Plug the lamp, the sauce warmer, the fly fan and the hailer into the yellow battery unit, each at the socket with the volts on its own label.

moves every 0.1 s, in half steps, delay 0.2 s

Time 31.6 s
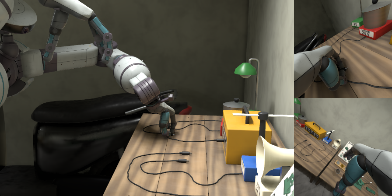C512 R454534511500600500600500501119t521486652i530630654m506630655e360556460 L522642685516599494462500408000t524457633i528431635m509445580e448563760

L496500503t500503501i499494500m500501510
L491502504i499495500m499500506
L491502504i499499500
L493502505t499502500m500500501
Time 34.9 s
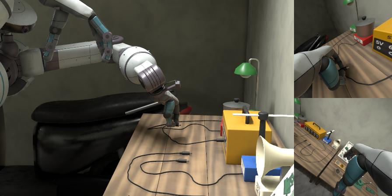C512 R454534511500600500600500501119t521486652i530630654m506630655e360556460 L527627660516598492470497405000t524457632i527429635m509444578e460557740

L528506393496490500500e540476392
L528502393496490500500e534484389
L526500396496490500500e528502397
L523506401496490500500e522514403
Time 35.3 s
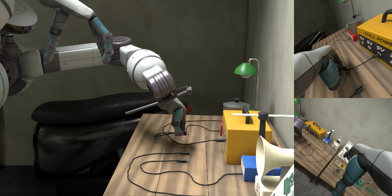C512 R454534511500600500600500501119t521486652i530630654m506630655e360556460 L532629637516598490478494403000t524457632i527430635m509444578e469555717

L521506414496490500500e517518414
L520504429496492500500e512510422
L513504446497494501500
L509500462498496499500
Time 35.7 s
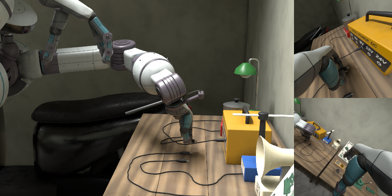C512 R454534511500600500600500501119t521486652i530630654m506630655e360556460 L537630619516598489485491402000t524456632i527430635m509444578e473558697

L504500480
L502500492
L501500498498500499500
L500500500
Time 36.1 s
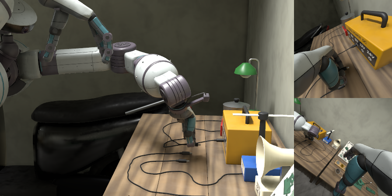C512 R454534511500600500600500501119t521486652i530630654m506630655e360556460 L538630613516598488487491401000t524456632i527430635m509444578e473559691

hold
hold
hold
hold
hold
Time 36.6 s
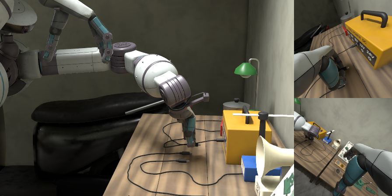C512 R454534511500600500600500501119t521486652i530630654m506630655e360556460 L538630613516598488487490401000t524456632i527430635m509444578e473559692

L515504497500496500500
L532508495500492500500
L548510492500490500500
L555510491500490500500
L555508491500490500500e499506447
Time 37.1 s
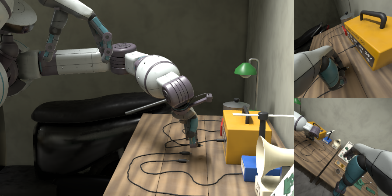C512 R454534512500600500600500501119t521486652i530630654m506630655e360556460 L543631612516598488491490401000t524456632i527430635m509444578e474561686

L551506493
L544500494499496497500
L539500496
L532500495
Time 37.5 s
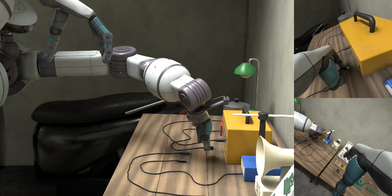C512 R454534511500600500600500501119t521486652i530630654m506630655e360556460 L554633611516598489497490401000t524456632i527430635m509444578e473563676

L524500497e500514479
L517500498e500518487
L512500499501500498500e500516491
hold
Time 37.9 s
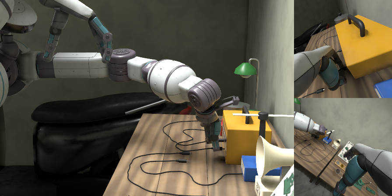C512 R454534511500600500600500501119t521486652i530630654m506630655e360556460 L560633610516598489497489401000t524456632i527429635m509444578e473566671

hold
hold
hold
hold
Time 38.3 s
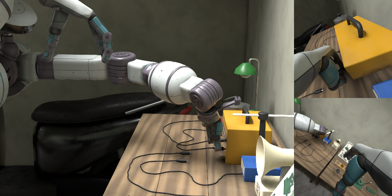C512 R454534512500600500600500501119t521486652i530630654m506630655e360556460 L561633610517598489497490401000t523456632i527429635m509444578e473567671

L505500498500498500500t503489495i502510495m500501502
L508500498500490500500t504482492i504516491
L511500497500486500500t504481491i504518490m500500501
L511502497500488500500m500499499
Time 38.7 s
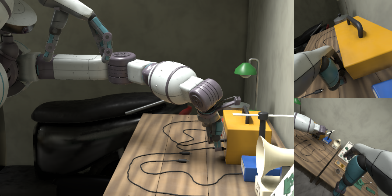C512 R454534512500600500600500501119t521486652i530630654m506630655e360556460 L561633610517598490499490401000t523455632i527429635m509445579e473567669

L513502498500492500500
L513502498500494500500i504519489
L514502499
L517502498500496500500
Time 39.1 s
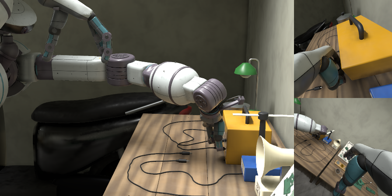C512 R453534512500600500600500501119t521486652i530630654m506630655e360556460 L562632609518598491507489401000t521454632i527429635m509444579e472568664

hold
hold
L510502498
hold
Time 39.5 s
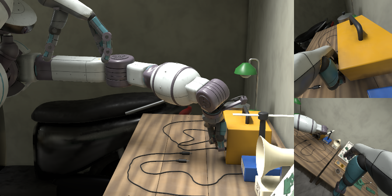C512 R453534512500600500600500501119t521486652i530630654m506630655e360556460 L563632609518598491509489401000t521454632i527429635m509444579e472568663

L510502498502500501500
hold
hold
L504502500500506500500
L502502501500512500500
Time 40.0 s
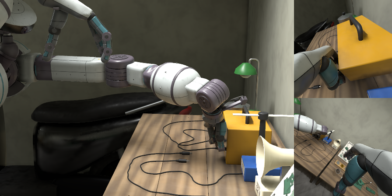C512 R453534512500600500600500501119t521486652i530630654m506630655e360556460 L563633609518598492510490401000t521454632i527429635m509444579e472569662

L496502503500514500500
L494500503501512503500
L495500502501508503500
hold
